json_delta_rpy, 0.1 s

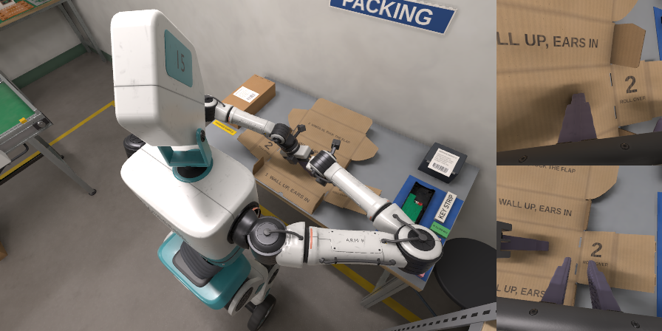R 442 -227 107, 43 -1 -90, -2 -100 0, 30. L 490 -134 15, 20 -51 -84, -2 -86 51, 0. Base. Camera -110 -385 976, 40 43 -81, 62 -78 -10

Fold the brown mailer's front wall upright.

{"right": {"position": {"x": -24.2, "y": 0.8, "z": 1.5}, "rotation": {"roll": 0.2, "pitch": 3.0, "yaw": -0.2}}}
